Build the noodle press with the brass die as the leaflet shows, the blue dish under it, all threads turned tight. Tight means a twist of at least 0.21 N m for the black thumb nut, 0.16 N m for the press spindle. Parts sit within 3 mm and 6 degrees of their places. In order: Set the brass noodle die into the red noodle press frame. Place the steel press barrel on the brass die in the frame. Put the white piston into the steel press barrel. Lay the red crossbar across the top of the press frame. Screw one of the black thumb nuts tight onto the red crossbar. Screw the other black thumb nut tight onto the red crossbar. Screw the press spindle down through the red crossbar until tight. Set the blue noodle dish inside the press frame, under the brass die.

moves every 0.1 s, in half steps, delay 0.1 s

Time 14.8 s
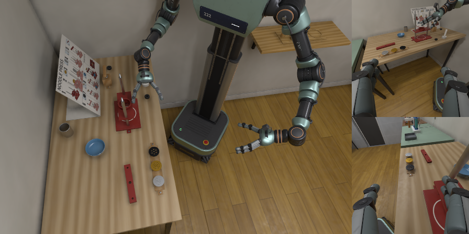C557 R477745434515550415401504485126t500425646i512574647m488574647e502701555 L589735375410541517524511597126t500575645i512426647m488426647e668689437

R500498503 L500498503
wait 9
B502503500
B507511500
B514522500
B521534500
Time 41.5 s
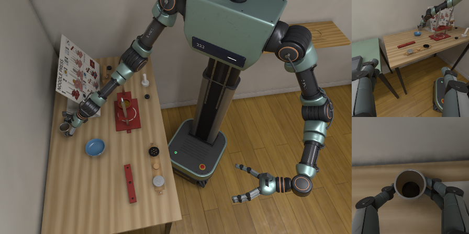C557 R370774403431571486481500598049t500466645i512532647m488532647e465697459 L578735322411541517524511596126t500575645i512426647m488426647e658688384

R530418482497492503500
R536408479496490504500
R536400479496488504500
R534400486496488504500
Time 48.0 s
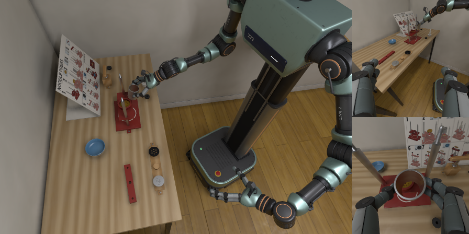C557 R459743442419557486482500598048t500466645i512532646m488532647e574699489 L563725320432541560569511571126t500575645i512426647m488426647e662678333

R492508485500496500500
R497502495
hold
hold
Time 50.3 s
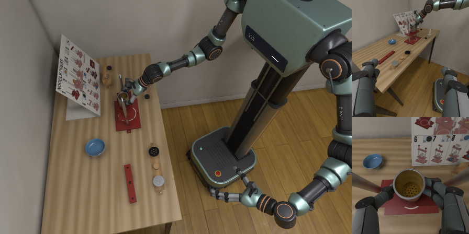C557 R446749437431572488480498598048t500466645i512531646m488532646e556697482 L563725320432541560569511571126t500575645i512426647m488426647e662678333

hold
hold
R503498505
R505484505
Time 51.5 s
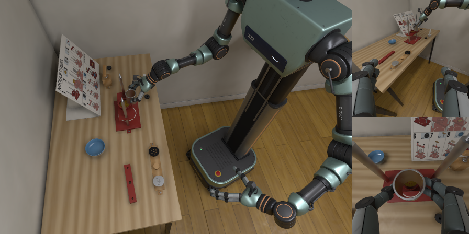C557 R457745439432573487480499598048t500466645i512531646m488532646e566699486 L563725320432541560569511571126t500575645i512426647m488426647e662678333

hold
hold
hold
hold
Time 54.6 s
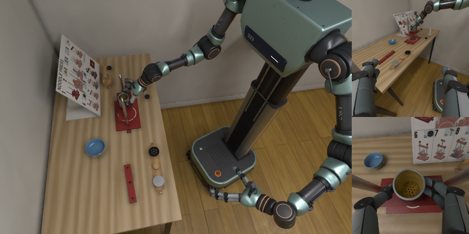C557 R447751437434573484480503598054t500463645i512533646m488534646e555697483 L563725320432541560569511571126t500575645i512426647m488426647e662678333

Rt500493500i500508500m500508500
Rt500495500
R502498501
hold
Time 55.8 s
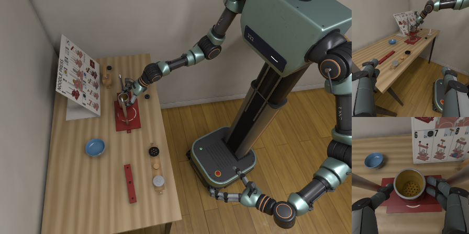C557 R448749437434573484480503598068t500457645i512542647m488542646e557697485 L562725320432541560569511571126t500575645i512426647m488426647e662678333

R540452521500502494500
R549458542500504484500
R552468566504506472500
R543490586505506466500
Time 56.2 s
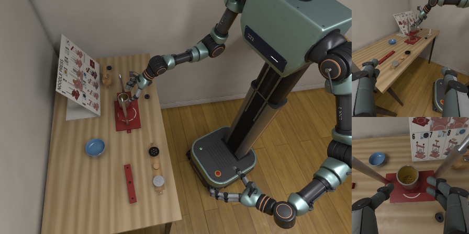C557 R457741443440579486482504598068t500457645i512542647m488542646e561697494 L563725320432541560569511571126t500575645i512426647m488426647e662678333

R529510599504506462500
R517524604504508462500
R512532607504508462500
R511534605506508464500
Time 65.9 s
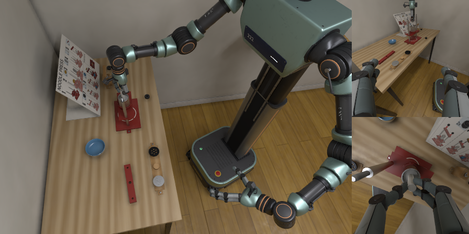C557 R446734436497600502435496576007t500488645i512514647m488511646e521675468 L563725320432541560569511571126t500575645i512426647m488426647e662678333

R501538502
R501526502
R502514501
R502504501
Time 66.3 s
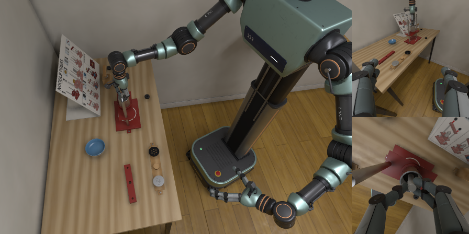C557 R446740436497600502435496576007t500488645i512514647m488511646e521675467 L563725320432541560569511571126t500575645i512426647m488426647e662678333

hold
Rt500508497
hold
Rt500506498i500493498m500496499
Rt500502499i500497499m500499499
Rt500499500i500501500m500501500
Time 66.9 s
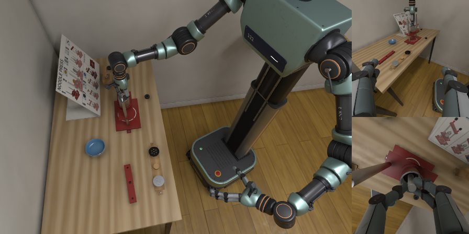C557 R446741436496600502435496576009t500487645i512514647m488512646e521675467 L563725320432541560569511571126t500575645i512426647m488426647e662678333

Rt500498500i500502500m500502500
Rt500497500i500503500m500503500
Rt500496500i500504500m500505500
Rt500488500i500512499m500514500
Rt500483500i500516499m500517500
Ri500512500
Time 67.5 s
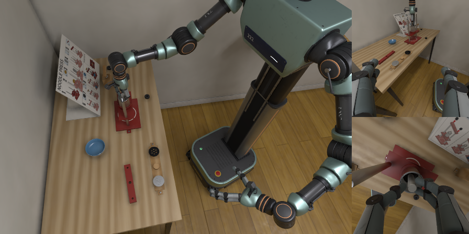C557 R446741436497600502435496576021t500481646i512520647m488518646e521675467 L563725320432541560569511571126t500575645i512426647m488426647e662678333

Ri500507500m500508500
hold
hold
hold
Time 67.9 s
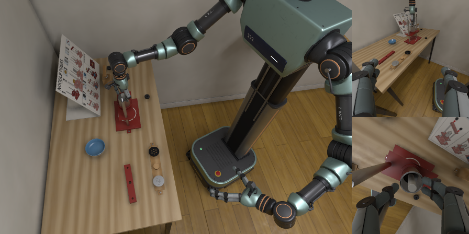C557 R446741436497600502435496576048t500467645i512532647m488532646e521675467 L563725320432541560569511571126t500575645i512426647m488426647e662678333

hold
R501496502
hold
R501494502
R503478503
R508460502
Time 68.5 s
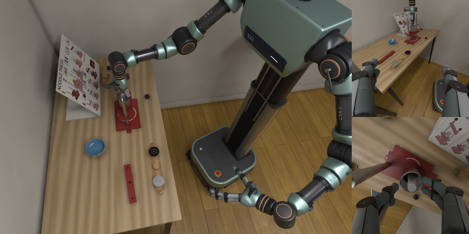C557 R446739436496600502435496576048t500467645i512532647m488532646e522675467 L563725320432541560569511571126t500575645i512426647m488426647e662678333

R529446493498494499500
R556446486498486499500
R579476482498478499500
R592514484501474498500
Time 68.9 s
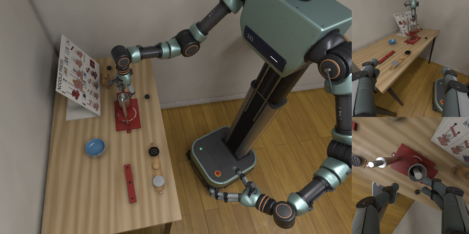C557 R456730433496600500428497570048t500467645i512532647m488532646e529682469 L562725320432541560569511571126t500575645i512426647m488426647e662678333

R590548483501472496500
R579566482501472498500
R565572481499474498500
R555570480499476498500
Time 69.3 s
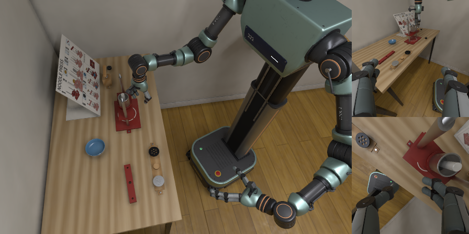C557 R471741430497600500417497556048t500467645i512532647m488532646e540689469 L563725320432541560569511571126t500575645i512426647m488426647e662678333

R544558483501480498500
R535546487501484498500
R524532490500488500500
R514520495500494500500
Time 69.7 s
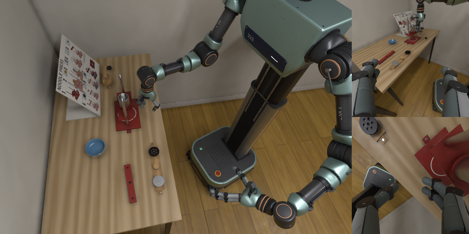C557 R480752426499600500410499544048t500467645i512532647m488532646e549693467 L563725320432541560569511571126t500575645i512426647m488426647e662678333

R506510500
R504502501498498499500
hold
hold
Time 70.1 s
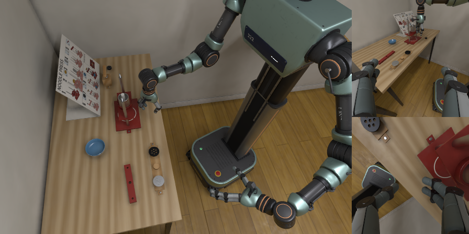C557 R481754425499600500409499542048t500467645i512532647m488532646e550693466 L563725320432541560569511571126t500575645i512426647m488426647e662678333

B500500501
B505498508
B513496520
B523493535
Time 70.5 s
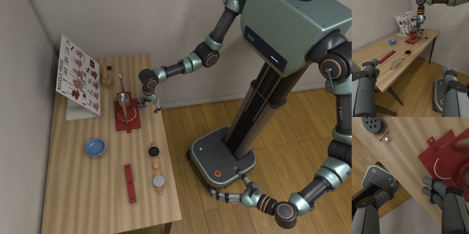C557 R481754423499600499409499541048t500467645i512532647m488532646e550693466 L564724319431541559568512572126t500575645i512426647m488426647e663678334

B531490549
B539488561
B544487568
B549487575
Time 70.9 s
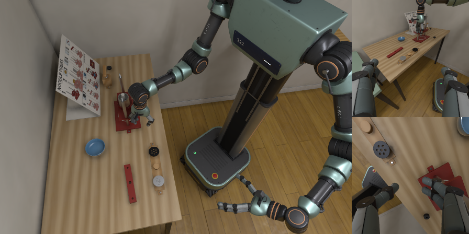C557 R471754399499600499404499527048t500467645i512532647m488532646e535693453 L568724309423541548557511581126t500575645i512426647m488426647e664679337

B550486577
B548487576
B545487571
B540489564
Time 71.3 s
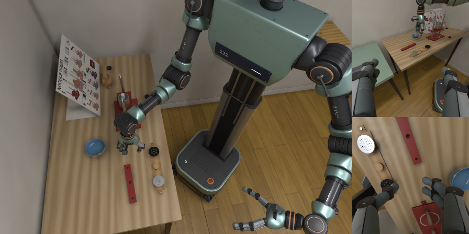C557 R463754361499600499400499505048t500467645i512532647m488532646e514693428 L577725294414541531538511592126t500575645i512426647m488426647e665678342

B534490553
B524493539
B516495526
hold
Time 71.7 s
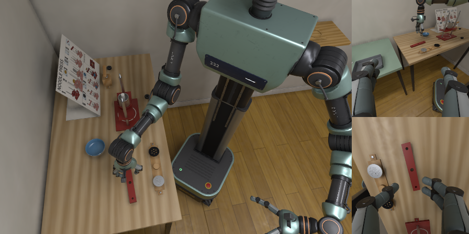C557 R463755335499600499400499490048t500467645i512532647m488532646e503693406 L586725285411541518524511596126t500575645i512426647m488426647e667678347

hold
hold
hold
hold
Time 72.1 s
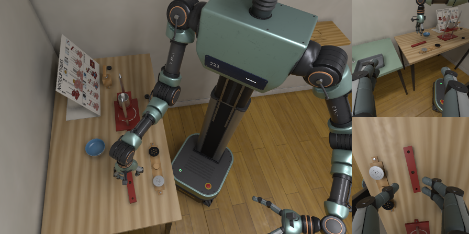C557 R464754335499600499400499490048t500467645i512532647m488532646e503693405 L587724286410541517524512596126t500575645i512426647m488426647e667678348

hold
hold
hold
hold
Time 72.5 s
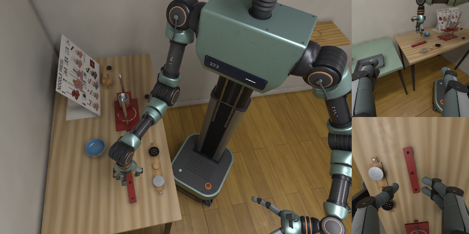C557 R463754334499600499400499490048t500467645i512532647m488532646e502693405 L587725285411541517524511596126t500575645i512426647m488426647e666678347

hold
hold
R504516501500496500500
R507534502500490500500
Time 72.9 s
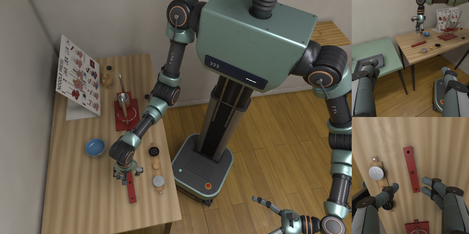C557 R464755335499600499401499489048t500467645i512532647m488532646e502693405 L587725286411541517524511596126t500575645i512426647m488426647e666678347

R506552503500484500500
R499558504500482500500
R489552506501484499500
R483540505501488499500
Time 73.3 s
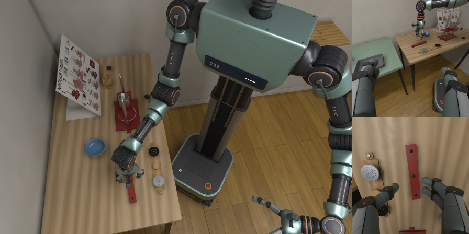C557 R464765335499600500402499479048t500467645i512532647m488532646e502693404 L587725286411541517524511596126t500575645i512426647m488426647e666678347

R484526504
R490516504499496501500
R496506504
R499500504
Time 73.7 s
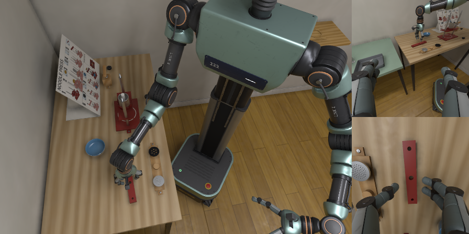C557 R461771335500600500403500474048t500467645i512532647m488532646e499691402 L587725286411541517524511596126t500575645i512426647m488426647e666678347

hold
hold
hold
R499514501
R499530501500498497500
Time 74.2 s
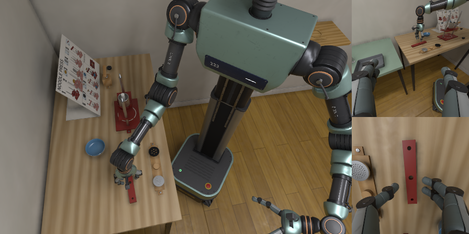C557 R461771335499600500403499474048t500467645i512532647m488532646e499691402 L587725286411541517524511596126t500575645i512426647m488426647e666678347

R499538501
R499538501
R499536501
R500530503
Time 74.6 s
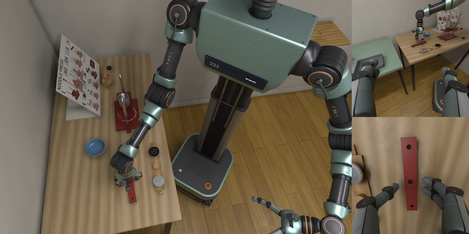C557 R461779335501600500404501473048t500467645i512532647m488532646e496689398 L587725286411541517524511596126t500575645i512426647m488426647e666678347

R500522503
R500514503
R499506501
hold
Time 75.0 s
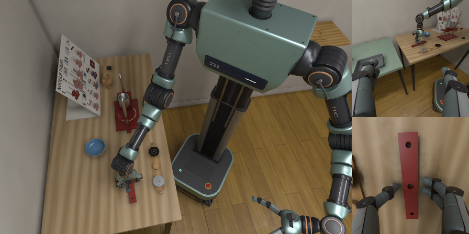C557 R461784335501600500404501473048t500467645i512532647m488532646e495687396 L587725286411541517524511596126t500575645i512426647m488426647e666678347

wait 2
Rt500505500i500495500m500496500
hold
Rt500505500i500495500m500496500
Rt500505500i500495500m500496500
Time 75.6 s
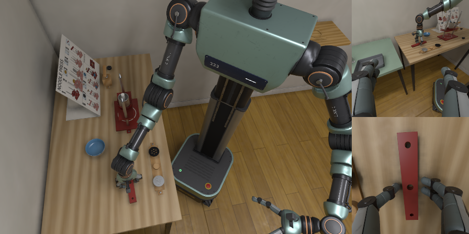C557 R461784335501600500404501473040t500471645i512528647m488529646e495687396 L587725286411541517524511596126t500575645i512426647m488426647e666678347

Rt500505500i500495500m500496500
Rt500505500i500495500m500496500
Rt500505500i500495500m500496500
Rt500499500i500495500m500496500
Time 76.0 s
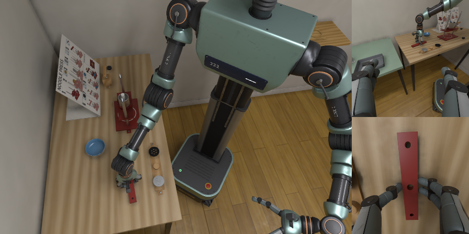C557 R461784335501600500404501473031t500476646i512524646m488525646e495687396 L587725286411541517524511596126t500575645i512426647m488426647e666678347

Rt500499500i500501500m500496501
Rt500505499i500497499m500499500
Rt500513496i500494498m500496498
Rt500518494i500488497m500491497
R500488503t500517494i500487496m500489497
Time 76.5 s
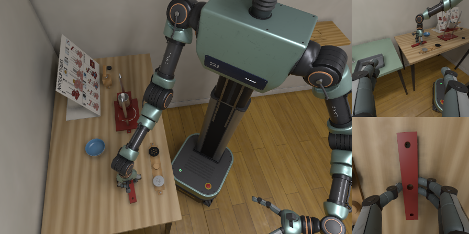C557 R461784335501600500404501473028t500478645i512522647m488523646e495687396 L587725286411541517524511596126t500575645i512426647m488426647e666678347

R501466504i500486496m500488496
R500444511499502499500
R500426528494504497500
R499418542493506496500
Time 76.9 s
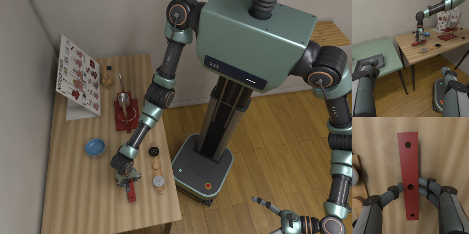C557 R461776336501600499403501474027t500479645i512522647m488522646e498692404 L587725285411541517524511596126t500575645i512426647m488426647e666678347

R504414555494506494500
R506410561494506494500
R509408569496506496500
R512410572496506496500
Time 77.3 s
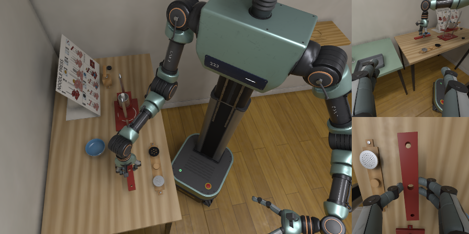C557 R462759348505600495402503478027t500479645i512522647m488522646e500697422 L587725286411541517524511596126t500575645i512426647m488426647e666678347

R512414572497504497500
R513414574497504497500
R513412574
R510414574
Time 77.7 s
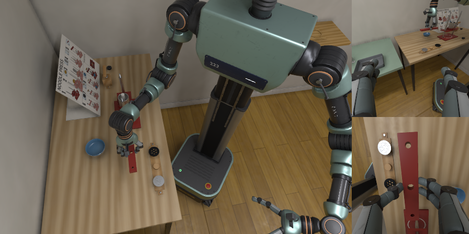C557 R465743361506600492402504481027t500479645i512522647m488522646e498697435 L587725286411541517524511596126t500575645i512426647m488426647e666678347

R508416568501502499500
R503422561
R498436549501502501500
R495448538
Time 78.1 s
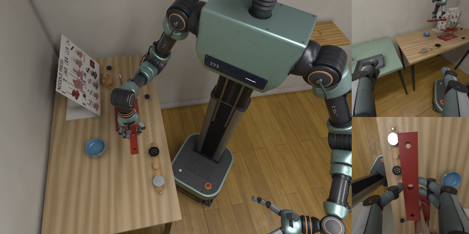C557 R467727375506600492402505482027t500479645i512522647m488522646e487692451 L587724286411541517524511596126t500575645i512426647m488426647e666678347

R495462527503500500500
R497476517
R498486510
hold
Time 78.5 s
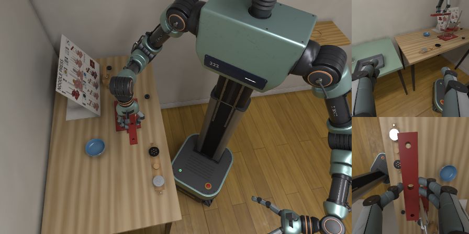C557 R466719381505600494402504483027t500479645i512522647m488522646e475684459 L587724286411541517524511596126t500575645i512426647m488426647e666679347

hold
hold
B497498500
B488493500
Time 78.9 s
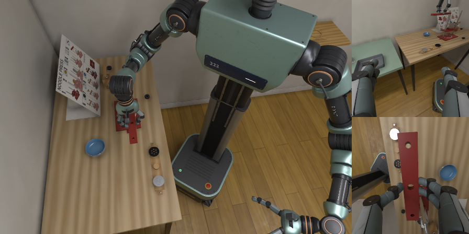C557 R466718381506600494402504483027t500479645i512522647m488522646e475683459 L587725286411541517524511596126t500575645i512426647m488426647e666678347

B476486500
B463479500
R500496517499500501500 B454473500
B446469500
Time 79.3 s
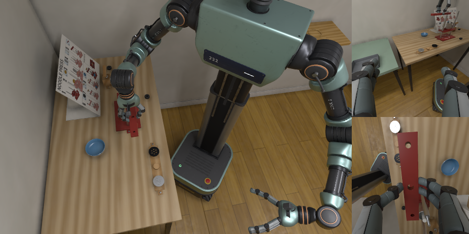C557 R466718396505600495402504483027t500479645i512522647m488522646e475683476 L587725301411541518524511596126t500575645i512426647m488426647e667678364

B445468500
R497498500 B446469500
B451472500
B460477500
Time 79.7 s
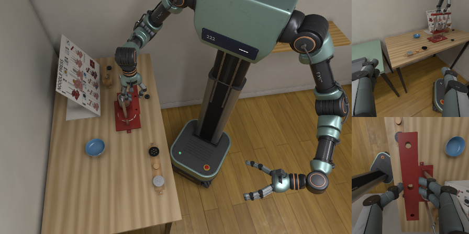C557 R465718423505600494402504483027t500479645i512522647m488522646e475684500 L586724328411541517524512596126t500575645i512426647m488426647e666679389

B471483500
B483490500
hold
hold
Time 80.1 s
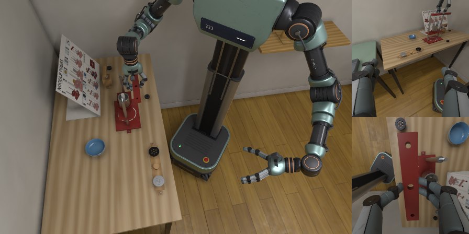C557 R465718434505600493402504483027t500479645i512522647m488522646e475684510 L586724338411541517524512596126t500575645i512426647m488426647e666679399

hold
hold
hold
hold
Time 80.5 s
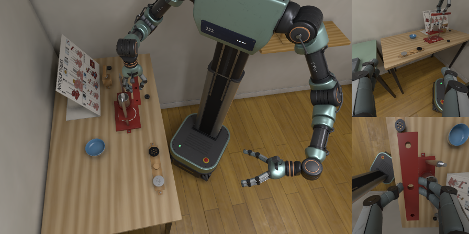C557 R465718431505600494402504483027t500479645i512522647m488522646e475684510 L586725336411541517524511596126t500575645i512426647m488426647e666678398

hold
hold
hold
hold
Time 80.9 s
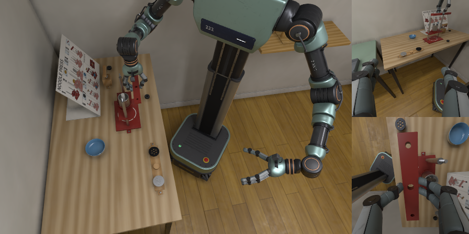C557 R465718432505600494402504483027t500479645i512522647m488522646e475684510 L586724337411541517524512596126t500575645i512426647m488426647e666678398

R491482514503500503500
R478470529504498504500
R463474533506496506500
R454490528507498504500
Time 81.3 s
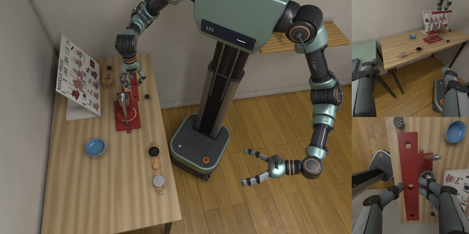C557 R461715436502600497402502481027t500479645i512522647m488522646e467676514 L586724337411541517524511596126t500575645i512426647m488426647e666678398

R462498518506498503500
R474502508503498503500
R489502503
hold
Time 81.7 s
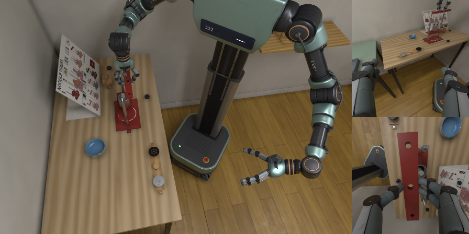C557 R455715438501600500402501480027t500479645i512522647m488522646e463671516 L586725337411541517524511596126t500575645i512426647m488426647e666678398

hold
hold
hold
hold
